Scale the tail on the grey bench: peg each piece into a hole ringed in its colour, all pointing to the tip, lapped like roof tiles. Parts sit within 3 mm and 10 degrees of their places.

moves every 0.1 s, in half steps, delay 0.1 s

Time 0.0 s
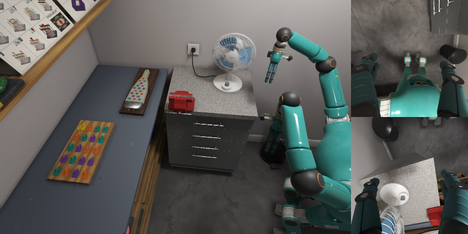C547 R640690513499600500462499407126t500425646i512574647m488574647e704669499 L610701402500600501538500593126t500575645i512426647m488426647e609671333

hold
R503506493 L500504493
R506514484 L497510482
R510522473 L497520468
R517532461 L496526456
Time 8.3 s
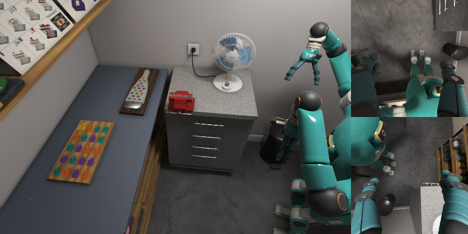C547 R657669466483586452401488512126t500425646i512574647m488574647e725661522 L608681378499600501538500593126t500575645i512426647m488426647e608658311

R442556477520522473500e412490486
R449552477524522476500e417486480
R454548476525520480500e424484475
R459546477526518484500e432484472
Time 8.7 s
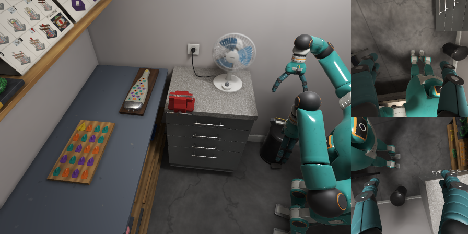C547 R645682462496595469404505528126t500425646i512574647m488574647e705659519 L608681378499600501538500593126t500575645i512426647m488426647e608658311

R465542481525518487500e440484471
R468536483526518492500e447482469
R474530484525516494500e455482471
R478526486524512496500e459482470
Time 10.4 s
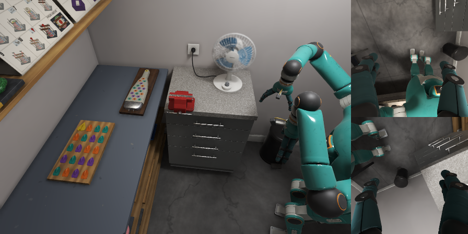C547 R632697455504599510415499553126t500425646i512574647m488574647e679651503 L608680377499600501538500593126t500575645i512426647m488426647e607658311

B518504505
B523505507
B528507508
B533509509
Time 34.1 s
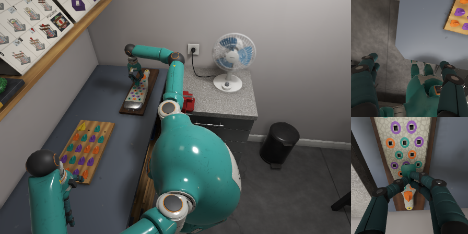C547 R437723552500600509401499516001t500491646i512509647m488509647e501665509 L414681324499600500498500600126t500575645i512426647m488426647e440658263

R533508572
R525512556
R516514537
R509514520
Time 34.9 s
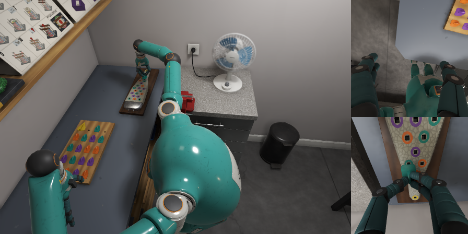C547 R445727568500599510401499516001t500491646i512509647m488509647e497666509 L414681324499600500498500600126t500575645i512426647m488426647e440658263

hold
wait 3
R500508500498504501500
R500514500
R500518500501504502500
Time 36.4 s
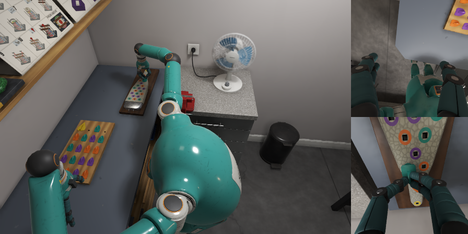C547 R445733568499599510402497521001t500491646i512509647m488508647e497666509 L414681324499600500498500600126t500575645i512426647m488426647e440658263

Rt500503499i500498499m500498499
R500500500t500501500i500499500m500499500
Rt500499500i500502500m500502500
Rt500497500i500503500m500503500
Rt500496500i500504500m500504500
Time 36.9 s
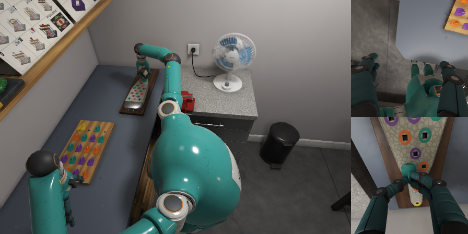C547 R445733568500600510402497521003t500489646i512510647m488509647e497666509 L414681324499600500498500600126t500575645i512426647m488426647e440658263

Rt500494500i500505500m500507500
Rt500496500
Rm500508501
R497496500i500501500
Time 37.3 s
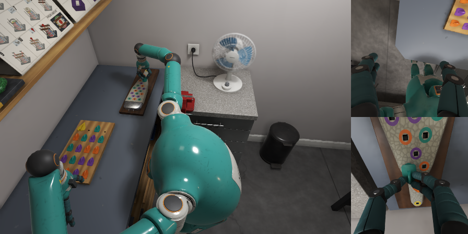C547 R445733568500600510402498521012t500484646i512515647m488511645e497666509 L414681324499600500498500600126t500575645i512426647m488426647e440658263

R497486500m500508502
R494478492m500508502
R488474476m500502501
R479476456m500498500
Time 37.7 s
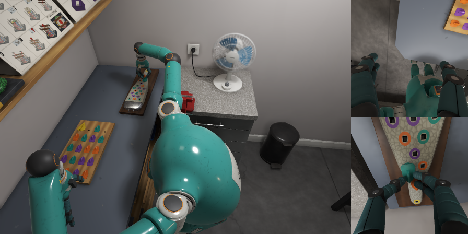C547 R444730567499600510402497521015t500484646i512515647m488518647e497666509 L414681324499600500498500600126t500575645i512426647m488426647e440658263

R470484436m500497500e520500498
R462492419500498500500
R457496408
R455498405
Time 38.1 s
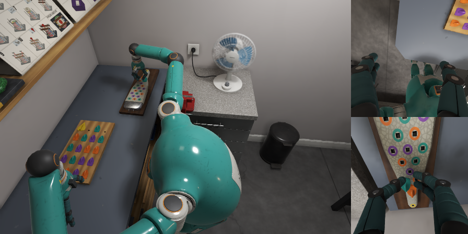C547 R438726554499599510402497520015t500484646i512515647m488516647e502665508 L414681324499600500498500600126t500575645i512426647m488426647e440658263

R454500403
R453500401497498500500
R454500403
R455500405
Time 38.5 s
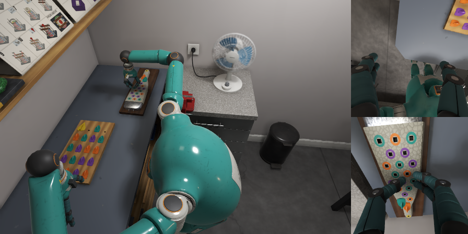C547 R427726530500600510402498519014t500484646i512515647m488516647e499664508 L414681324499600500498500600126t500575645i512426647m488426647e440658263

R454500403
R455500402500498500500
R457500403
R455500405
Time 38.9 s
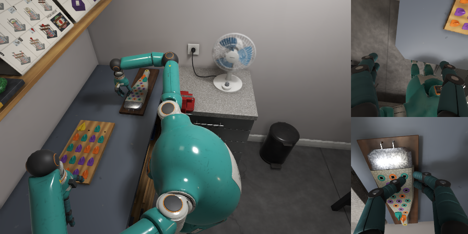C547 R418726511500599510402498518014t500484646i512515647m488516647e492664509 L414681324499600500498500600126t500575645i512426647m488426647e440658263

R454500403
R454500403
R454500403498498501500
R455500405e425500480
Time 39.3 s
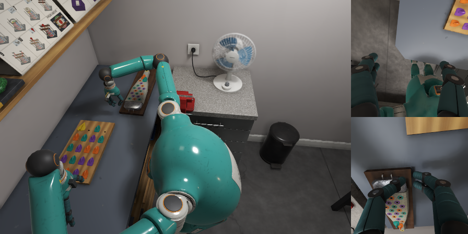C547 R408726489500599510402498518014t500484646i512515647m488516647e478666508 L414681324499600500498500600126t500575645i512426647m488426647e440658263

R455500405500498500500
R454498403
R455502402
R454500403
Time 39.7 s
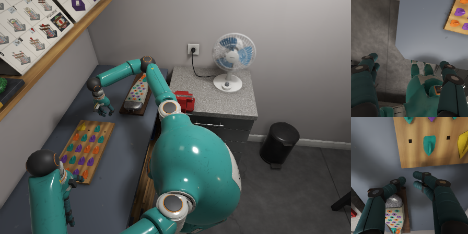C547 R397726465500599510401498517014t500484646i512515647m488516647e455667500 L414681324499600500498500600126t500575645i512426647m488426647e440658263

R454500403500498500500
R454500403
R455502405e429502437
R458506409498498501500e435498436
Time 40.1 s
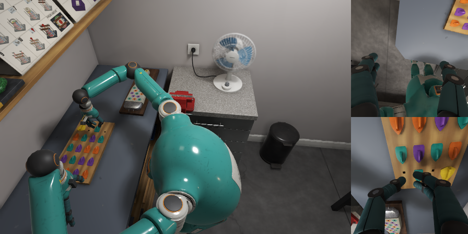C547 R388726446501599511401499516014t500484646i512515647m488516647e442668490 L414681324499600500498500600126t500575645i512426647m488426647e440658263

R461512417
R470522433
R478530452
R486530473500498500500
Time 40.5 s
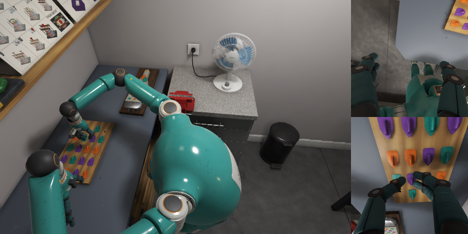C547 R379728427500599510401499515014t500484646i512515647m488516647e429669477 L414681324499600500498500600126t500575645i512426647m488426647e440658263

R495524489
R499516496
R500506500
hold
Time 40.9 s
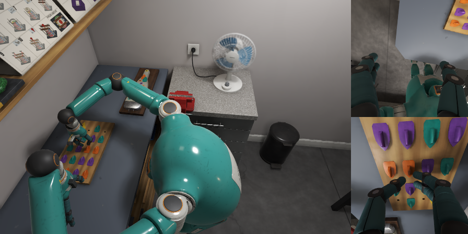C547 R378734423501599510401499514014t500484646i512515647m488516647e426672474 L414681324499600500498500600126t500575645i512426647m488426647e440658263

hold
hold
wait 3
R502510499
R502522499
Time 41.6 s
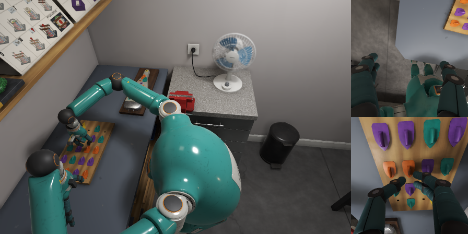C547 R378735423500599510401499514014t500484646i512515647m488516647e426672474 L414681324499600500498500600126t500575645i512426647m488426647e440658263

R502528499
R502526499
R502520499500502500500
R500514500
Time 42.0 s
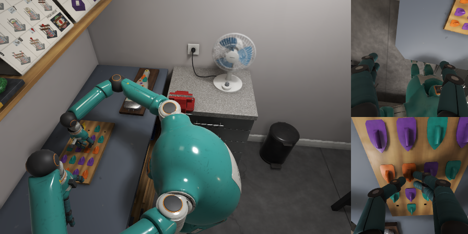C547 R378740423501599510401499515014t500484646i512515647m488516647e426675474 L414681324499600500498500600126t500575645i512426647m488426647e440658263

hold
hold
Rt500505500i500495500m500495500
Rt500506500i500494500m500494500
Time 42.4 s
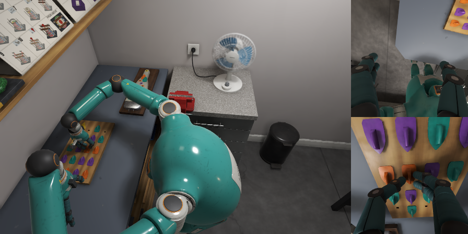C547 R378741423500599510401499515014t500484646i512515647m488515647e426676474 L414681324499600500498500600126t500575645i512426647m488426647e440658263

Rt500506500i500494500m500494500
Rt500506499i500494499m500493499
Rt500506499i500497499m500494499
Rt500503499i500497499m500498499
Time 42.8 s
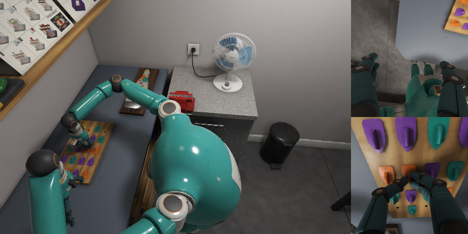C547 R378741423500599510401499515002t500490646i512510647m488509647e426675474 L414681324499600500498500600126t500575645i512426647m488426647e440658263

Rt500506497i500495498m500496498
hold
Rt500507497i500493498m500495498
hold
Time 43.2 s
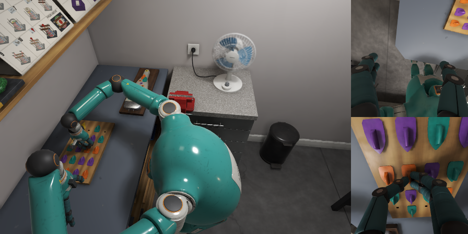C547 R378741423500599510401499515001t500491646i512509647m488509647e426675474 L414681324499600500498500600126t500575645i512426647m488426647e440658263

R500492500
R500480500
R501464502
R504450509
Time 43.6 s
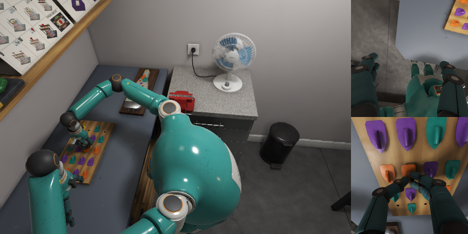C547 R378737423500599510401499515001t500491646i512509647m488509647e426674474 L414681324499600500498500600126t500575645i512426647m488426647e440658263

R511442529e522468521
R520442552e536466538
R531452576
R538470593
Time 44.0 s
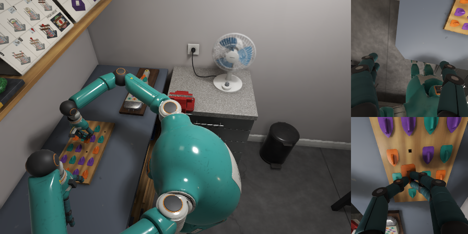C547 R382725434500599510401498515001t500491646i512509647m488509647e434667482 L414681324499600500498500600126t500575645i512426647m488426647e440658263

R540486602
R540494602500502500500
R541498600
R541500600
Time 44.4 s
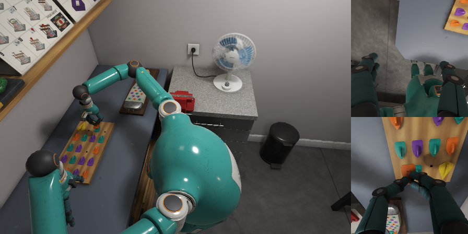C547 R391723457500600510401498516001t500491646i512509647m488509647e450667497 L414681324499600500498500600126t500575645i512426647m488426647e440658263

R541500600
R540500602
R541500600
R543500602
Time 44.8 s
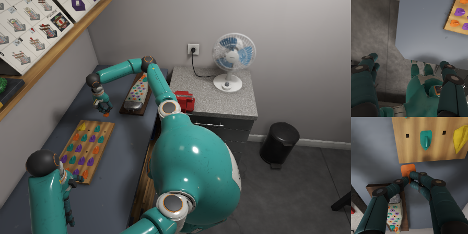C547 R399723477500600510401498516001t500491646i512509647m488509647e464667504 L414681324499600500498500600126t500575645i512426647m488426647e440658263

R540500602500502500500
R540500602
R543500602
R541500600
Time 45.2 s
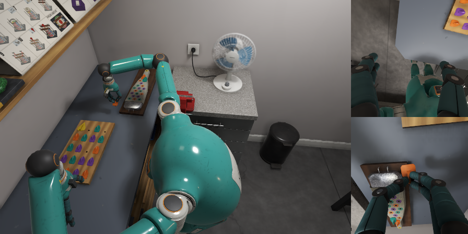C547 R408723500500600509401498517001t500491646i512509647m488509647e480665508 L414681324499600500498500600126t500575645i512426647m488426647e440658263

R540500602e547502504
R540500602e541504503
R541500600e533502501
R541500600502502499500
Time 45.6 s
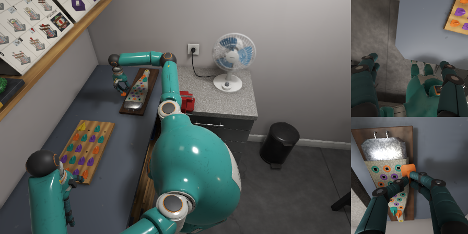C547 R419723525499600509401498517001t500491646i512509647m488509647e493665509 L414681324499600500498500600126t500575645i512426647m488426647e440658263

R541502600
R540500602
R541500603
R541500600
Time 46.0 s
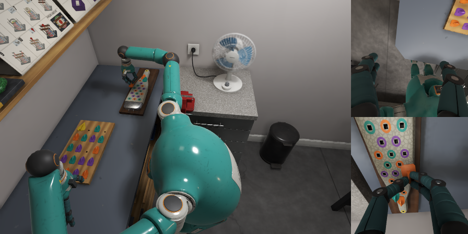C547 R428723548500600509402498518001t500491646i512509647m488509647e495665509 L414681324499600500498500600126t500575645i512426647m488426647e440658263

R537504591
R532506580500502500500
R526510565
R520514549
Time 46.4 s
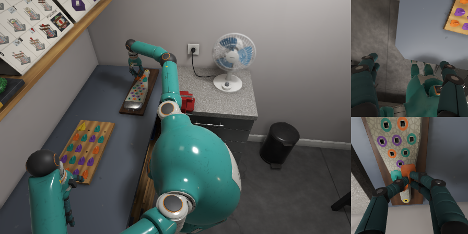C547 R435724566499600509402498519001t500491646i512509647m488509647e490666509 L414681324499600500498500600126t500575645i512426647m488426647e440658263

R512514531
R504512512
R501508504
hold
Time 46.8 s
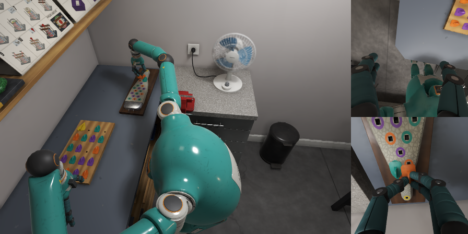C547 R437727570500600509402498519001t500491646i512509647m488509647e487667509 L414681324499600500498500600126t500575645i512426647m488426647e440658263

hold
hold
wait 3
R500506497501504502500
R500514497501506502500
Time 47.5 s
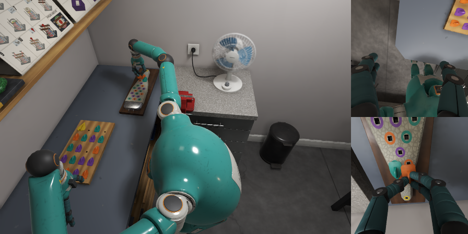C547 R436728570499600510402497520001t500491646i512509647m488509647e488667509 L414681324499600500498500600126t500575645i512426647m488426647e440658263

R502518499502506499500
R500520500502506499500
R500518500
R500514500
